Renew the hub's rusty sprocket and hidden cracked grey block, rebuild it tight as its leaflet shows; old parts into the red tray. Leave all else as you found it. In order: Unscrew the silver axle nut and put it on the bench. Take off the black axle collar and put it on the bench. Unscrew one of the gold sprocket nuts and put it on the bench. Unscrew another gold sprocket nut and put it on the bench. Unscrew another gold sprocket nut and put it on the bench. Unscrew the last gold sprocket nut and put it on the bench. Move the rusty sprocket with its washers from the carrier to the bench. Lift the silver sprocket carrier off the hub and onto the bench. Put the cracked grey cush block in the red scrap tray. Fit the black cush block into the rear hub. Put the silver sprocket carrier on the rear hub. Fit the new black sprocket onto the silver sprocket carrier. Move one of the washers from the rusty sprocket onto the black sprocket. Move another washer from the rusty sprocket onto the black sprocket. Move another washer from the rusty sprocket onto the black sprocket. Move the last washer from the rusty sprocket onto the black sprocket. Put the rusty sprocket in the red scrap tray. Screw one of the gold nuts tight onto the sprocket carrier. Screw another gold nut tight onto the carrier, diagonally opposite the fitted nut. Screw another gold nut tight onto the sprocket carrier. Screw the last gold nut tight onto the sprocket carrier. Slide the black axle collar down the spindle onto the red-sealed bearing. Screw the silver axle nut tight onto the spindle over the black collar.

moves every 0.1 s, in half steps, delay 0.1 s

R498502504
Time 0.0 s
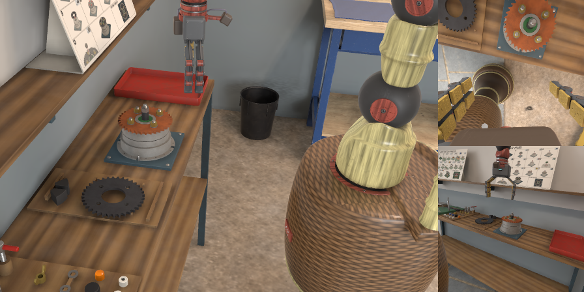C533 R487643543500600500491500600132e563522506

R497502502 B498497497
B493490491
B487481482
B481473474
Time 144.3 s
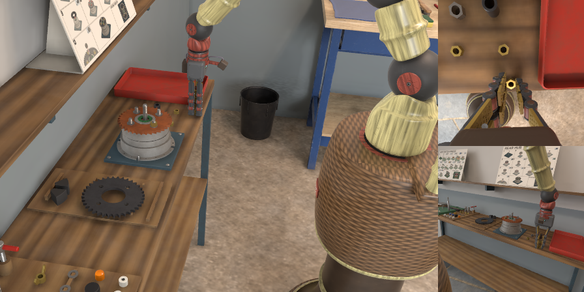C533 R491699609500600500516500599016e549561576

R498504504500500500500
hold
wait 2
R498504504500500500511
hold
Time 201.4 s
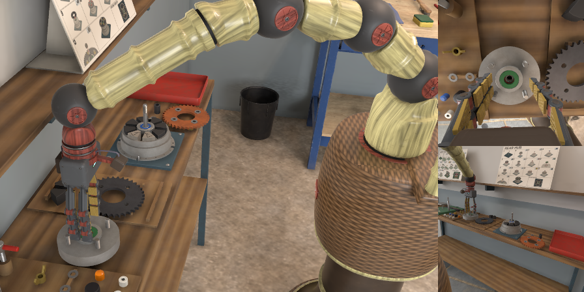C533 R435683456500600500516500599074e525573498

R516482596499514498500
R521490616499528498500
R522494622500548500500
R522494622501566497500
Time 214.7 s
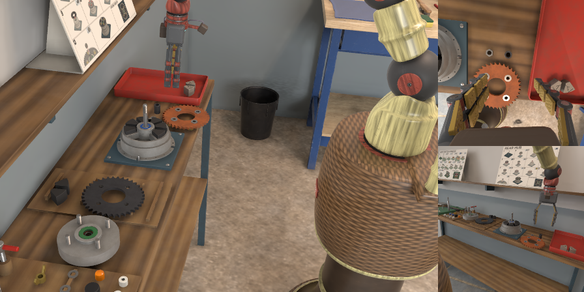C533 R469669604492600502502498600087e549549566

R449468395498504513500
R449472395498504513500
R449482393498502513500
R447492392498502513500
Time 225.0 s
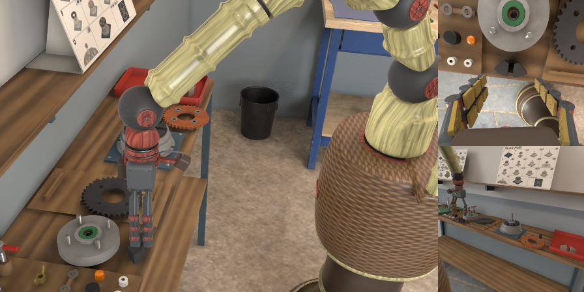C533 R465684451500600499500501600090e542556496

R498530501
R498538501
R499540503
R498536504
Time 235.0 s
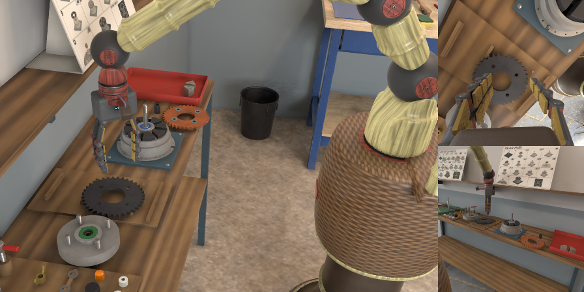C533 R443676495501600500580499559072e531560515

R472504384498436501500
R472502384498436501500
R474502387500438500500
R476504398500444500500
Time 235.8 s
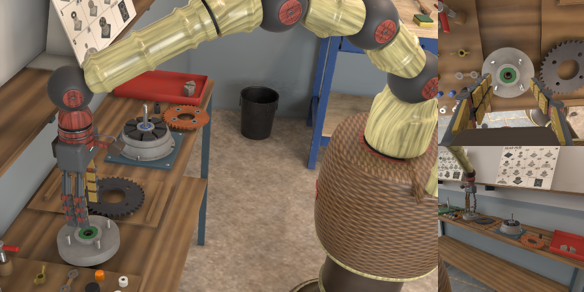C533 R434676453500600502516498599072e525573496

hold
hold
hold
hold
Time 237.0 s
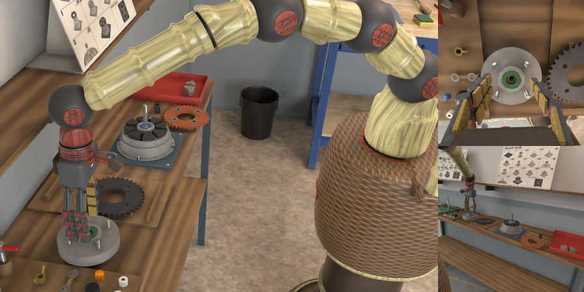C533 R434687453501600501515499599072e523579495

R499520503
R498514504
hold
hold
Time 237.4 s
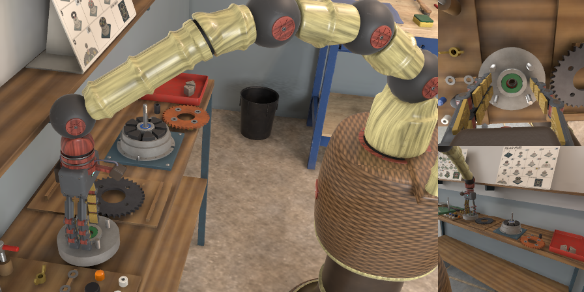C533 R434690453501600501515499599072e523580494

R499504503500500500473
hold
hold
hold
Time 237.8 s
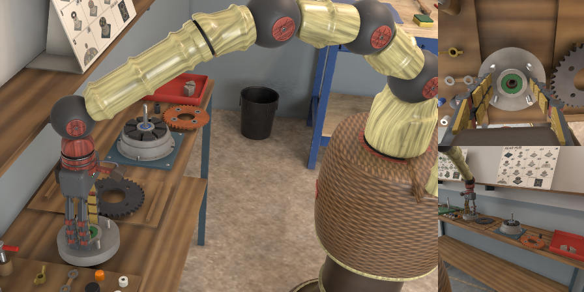C533 R434690453500600501515499599070e523580494

hold
R498504504
hold
hold
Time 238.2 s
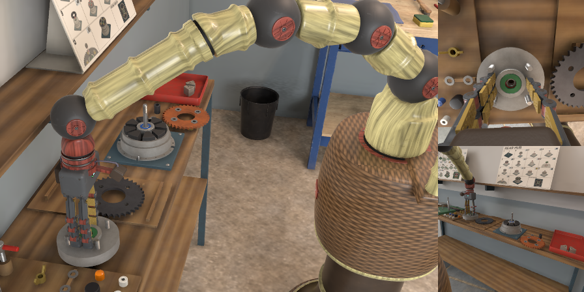C533 R434690453500600501515499599057e523580494

hold
hold
hold
hold
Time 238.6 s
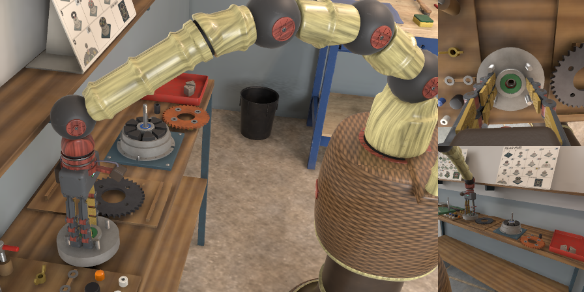C533 R434690453501600501515499599056e523580494

R498496504
R498488504
R498470504
R500452507
R502444522
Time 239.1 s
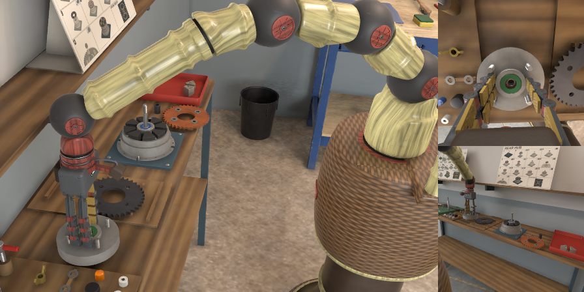C533 R434685453500600501515499599056e524577495

R506446545
R509452574
R514456597
R518460608499500498500
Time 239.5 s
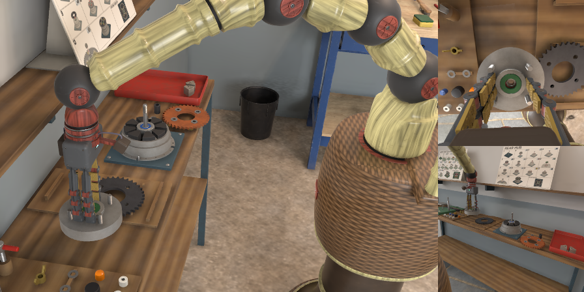C533 R437676464500600501515499599056e528566503

R518458611
R518460611
R518462611
R517462609
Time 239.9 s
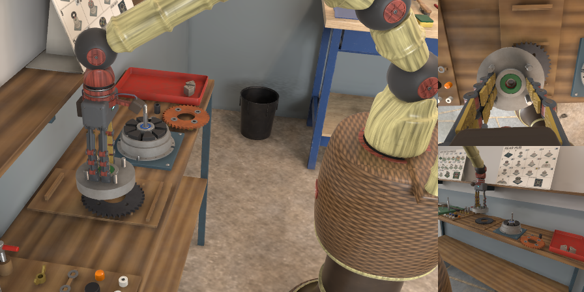C533 R442666491500600500515500599056e535555516

R518460611
R518460611499502498500
R518460611
R516462612
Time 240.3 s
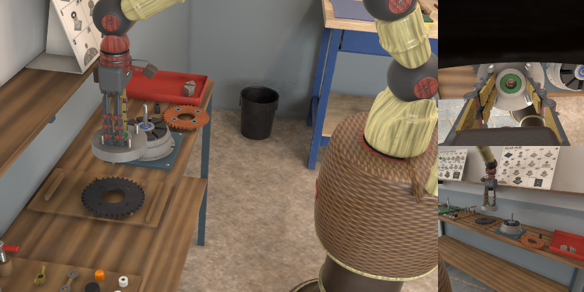C533 R447658512500600499516501599056e541547527

R516466612
R517474614
R517484614
R517496609
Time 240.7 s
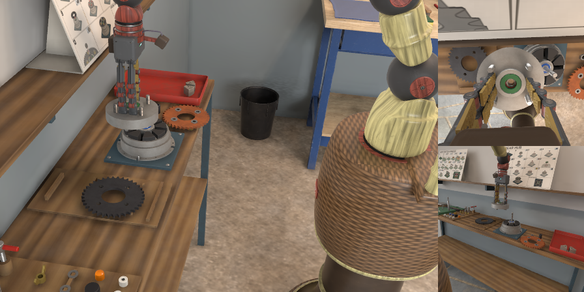C533 R452651536500600499516501599056e545544537

R515506598
R509518569
R501528541
R499528517
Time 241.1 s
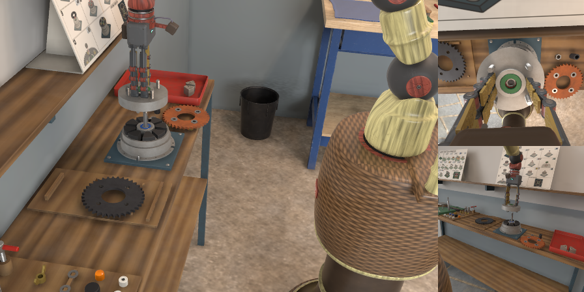C533 R455653554500600499516501599056e545545544

R498520504
hold
R497500502
hold
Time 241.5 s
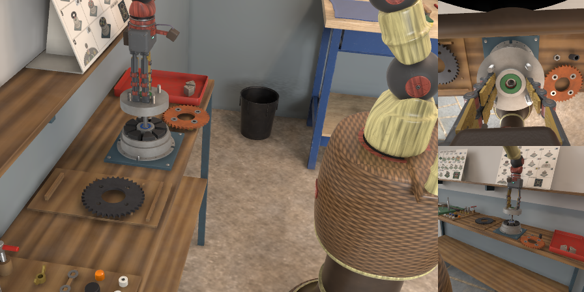C533 R455657555500600500516500599056e545546544

hold
R495502503
R497504502
R497506502502502499500
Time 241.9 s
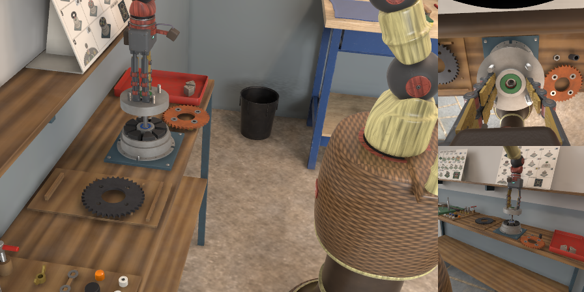C533 R455657555500600500516500599056e545546545

R498506504
R496506505502502499500
R496508505
R497510502
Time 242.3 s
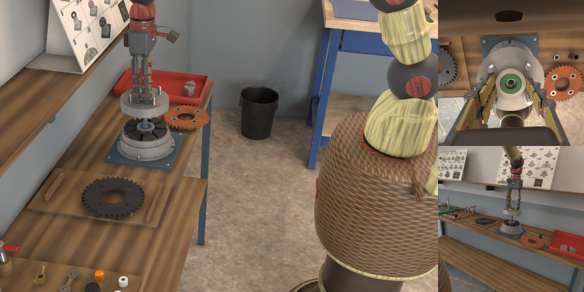C533 R455659555501600501517499598056e544546544

R496512500
R496510500
R497510502
R497510502
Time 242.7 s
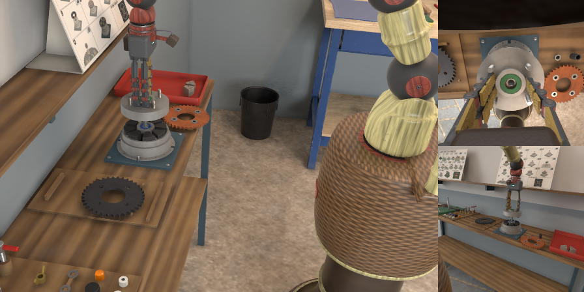C533 R455661555501600501517499598056e543547544

R497512502
R495512503
R497512502
R497510502
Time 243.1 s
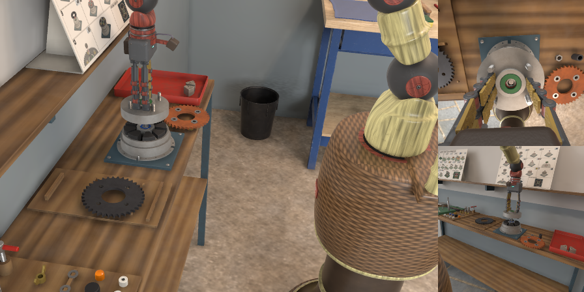C533 R455664555501600501517499598056e542548545

R497510502
R497512502
R497512502
R497512502
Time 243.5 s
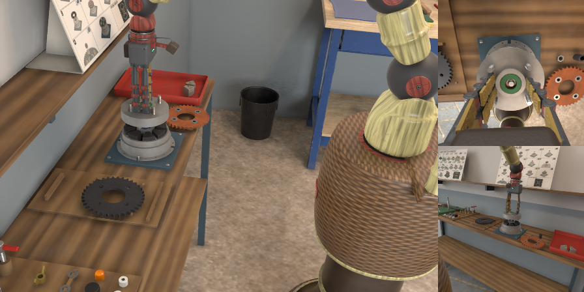C533 R455666555501600501517499598056e542549545

R497510502
R497510502
R495510503
R495512503
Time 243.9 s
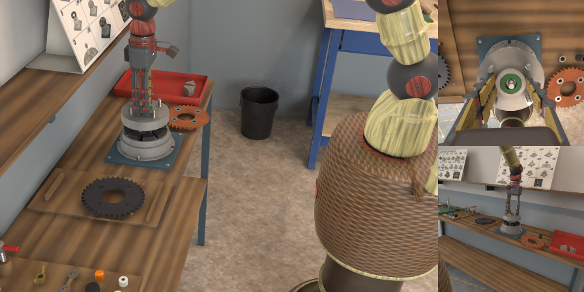C533 R455669555501600501517499598056e541550545

R497510502
R497510502
R497510502
R497512502
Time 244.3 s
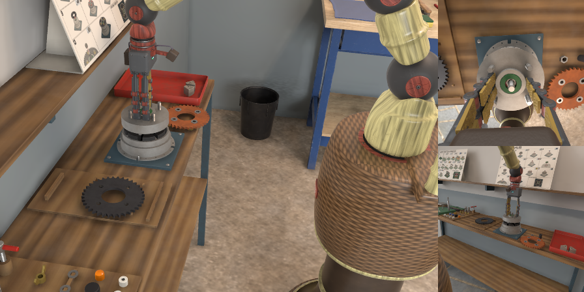C533 R455671555501600501517499598056e540551545

R497512502
R497510502
R497510502
R497512502499500498500
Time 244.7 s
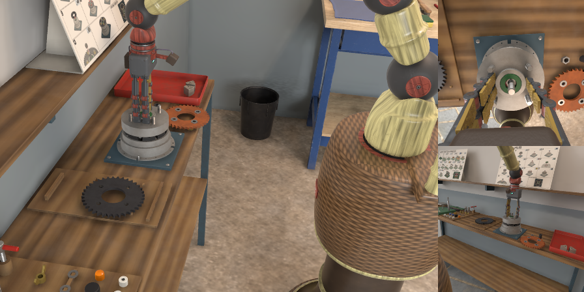C533 R455673555501600501517499599056e539552545

R497516502
R498514504
R497510502
R497508502
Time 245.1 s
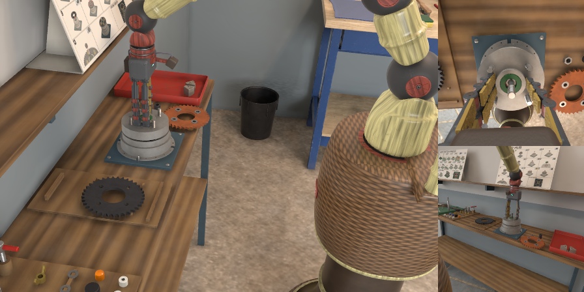C533 R456676555501600501517499599056e538554545

R497506502
hold
hold
R498500504500500500500
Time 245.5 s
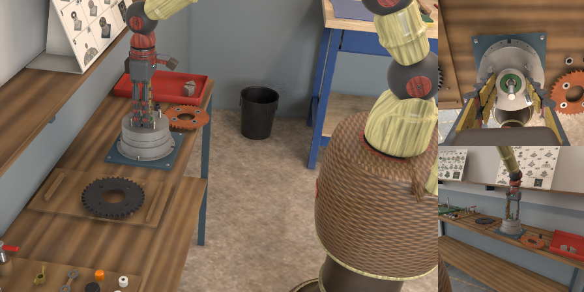C533 R455677555501600501517499599056e538554545

hold
hold
hold
R500498504
hold
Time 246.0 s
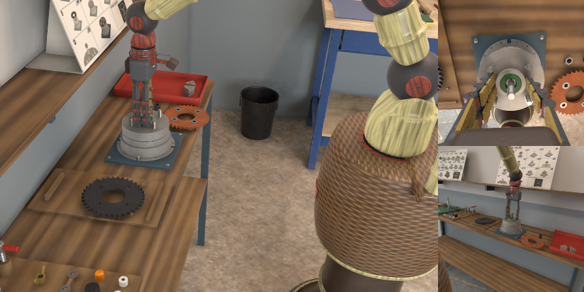C533 R456677555501600501517499599056e539554545

hold
hold
R497502502500500500512
hold
hold
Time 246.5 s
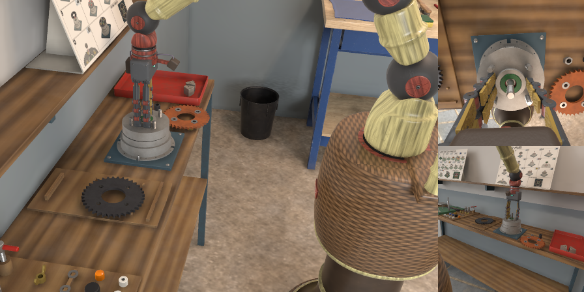C533 R456677555500600501517499599056e539553545

R497502502499500498500
hold
hold
hold
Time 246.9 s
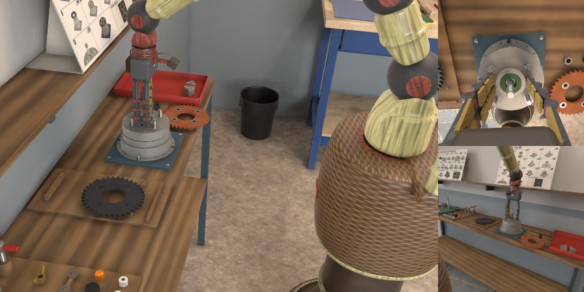C533 R456676555500600501517499599068e539553546

hold
hold
hold
R497498502
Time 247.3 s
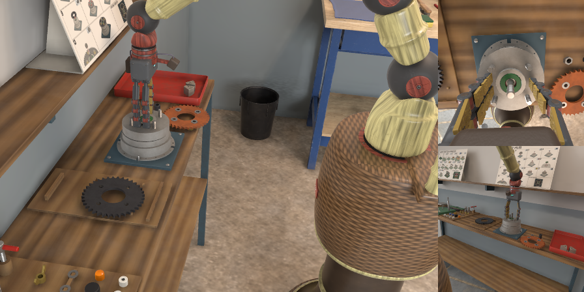C533 R456676555500600501517499599069e539553546

R494486501501500497490
R494464501
R495448499
R496442481
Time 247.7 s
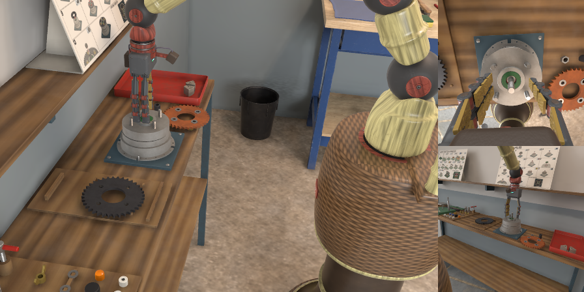C533 R455669555501600501517499599069e541550545

R498452457499496498500
R495478426500478500500
R494506405500456500500
R495526398500428500500
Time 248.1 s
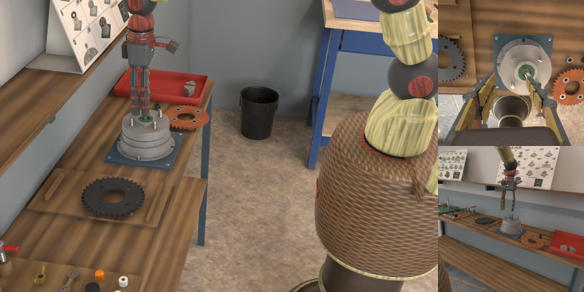C533 R455662540500600501500499600059e543546537

R497536402501406502500
R498542403501398502500
R498540403499396503500
R498542403501394502500
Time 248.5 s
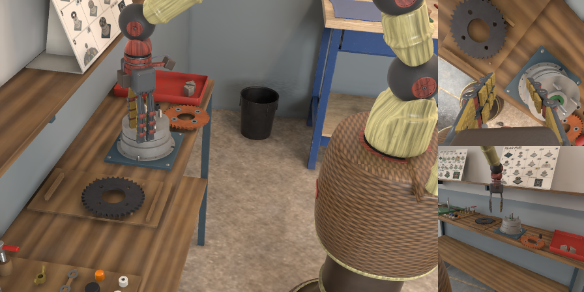C533 R455670518497600502432497574059e543547527

R498544403502394503500
R496542409502400503500
R498540419504412502500
R498532445503440501500
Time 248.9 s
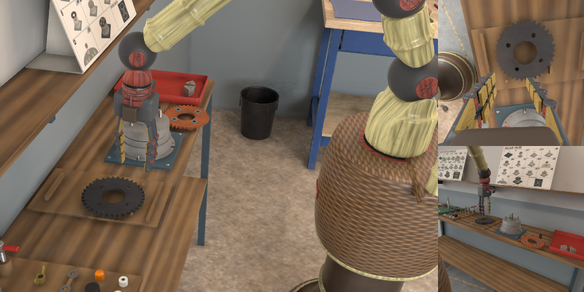C533 R455678497494600502400494508059e541550517

R497522472500466500500
R496512493498486501500
hold
hold
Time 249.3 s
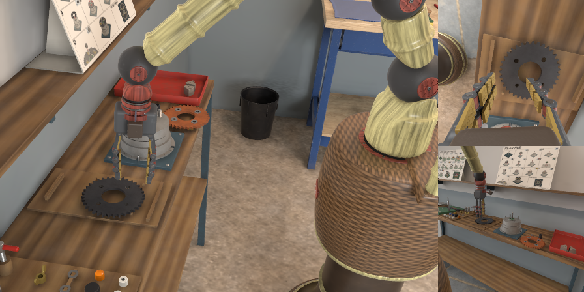C533 R455681493493600502401493492059e540552516

hold
R497512502499500498500
R497522502
R498536504
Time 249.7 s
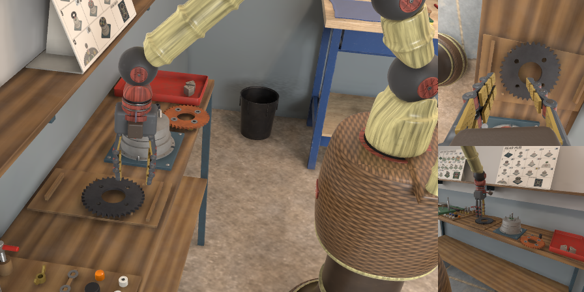C533 R455683493494600501400494492059e540553515

R498548504
R498550504
R498542504497498499500
R498536504
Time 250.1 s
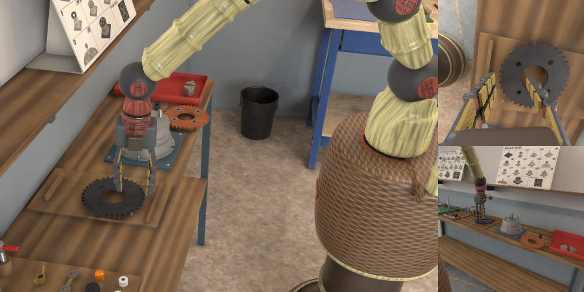C533 R455693493494600500401494492059e536557515

R498530504
R498522504
R497514502
R497508502
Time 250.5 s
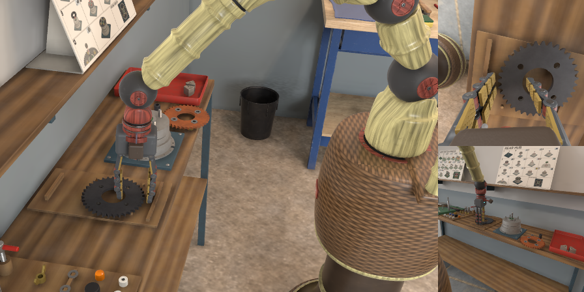C533 R455696494494600500401494492059e535560515

hold
R498504504500500500477
hold
hold
hold
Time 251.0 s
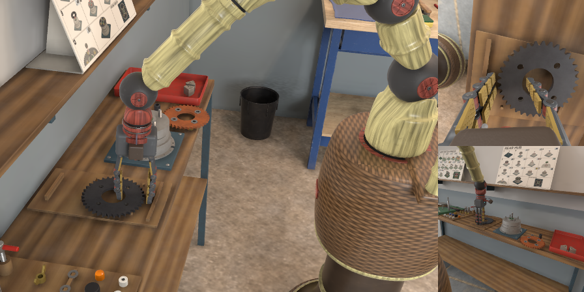C533 R455696494493600500401494492057e535560515

hold
hold
hold
hold
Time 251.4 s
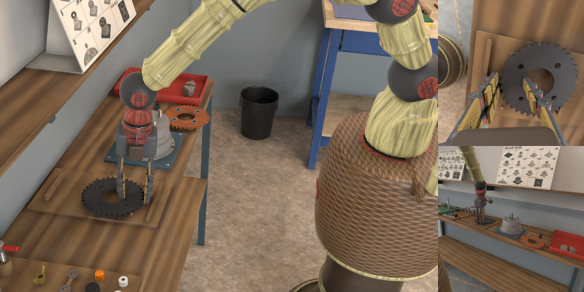C533 R455696494494600500401494492046e535560515

hold
hold
hold
hold
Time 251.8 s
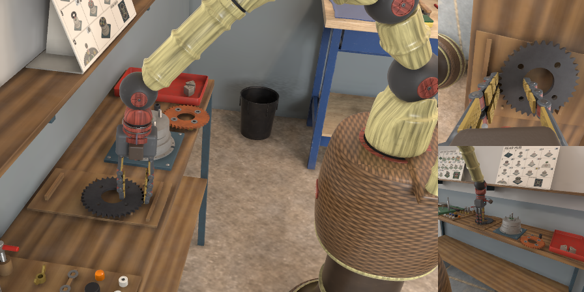C533 R455696494494600500401494492045e535560515

R497500502
R498496504
R498484504
R498472504500500500500
R499456510500502500500
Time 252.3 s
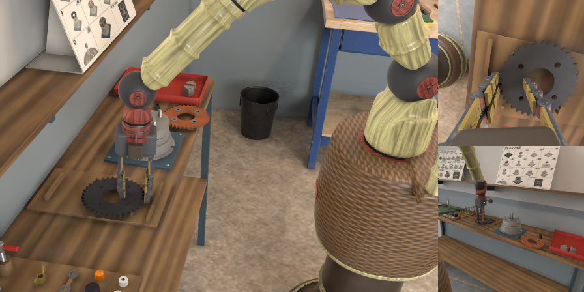C533 R455694494495600500400495492045e535558515

R502442522500504500500
R503430536498504501500
R505424546498506501500
R506426557500508500500
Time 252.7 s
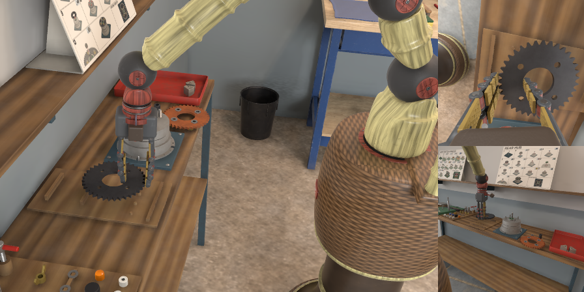C533 R456681499496600500400496494045e541550519

R507428566500510500500
R510436571499510498500
R511442577499512498500
R513454583501512497500
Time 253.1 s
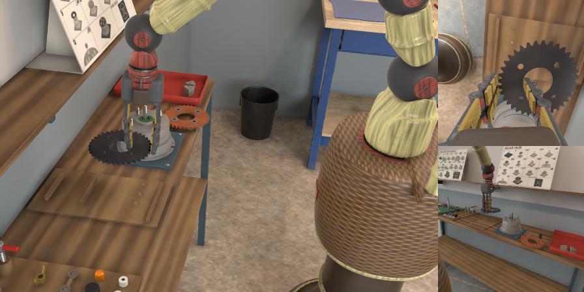C533 R460665514497600499400497503045e548542527

R514466590501512497500
R514480594499512498500
R514490597499512498500
R517498597501512497500
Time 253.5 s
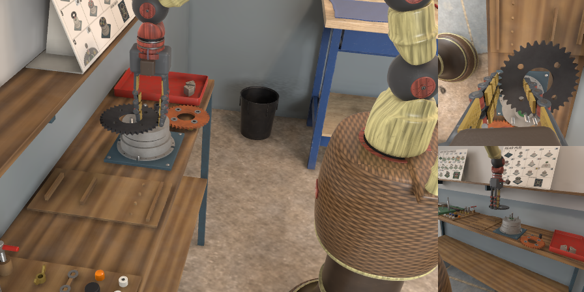C533 R464659534499600498401500512045e551540535

R514504594501510497500
R512514579
R508524560
R504532537
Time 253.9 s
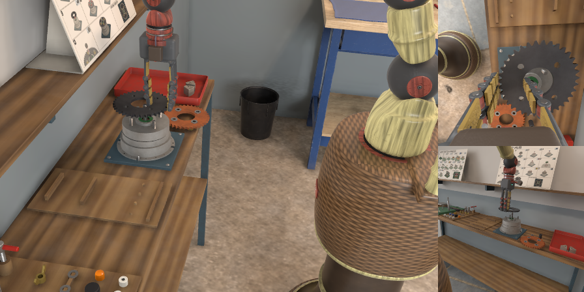C533 R467661549501600498401501517045e551541543

R500532519
R498526508
R496516505
hold
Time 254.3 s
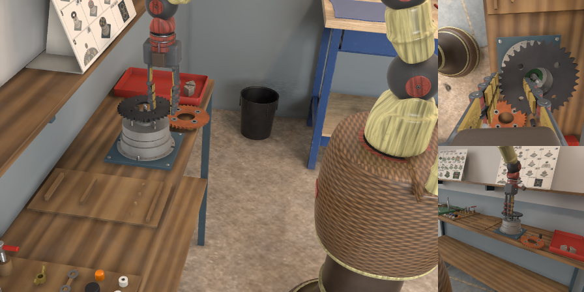C533 R468668553501600498401502517045e549543544

hold
hold
hold
R495502503500500504500
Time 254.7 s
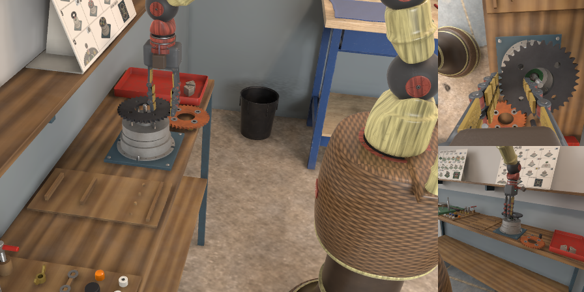C533 R468668553501600498401501517045e549543544

R495504503500502504500
R497506502502502503500
R496506500502502503500
R496508500
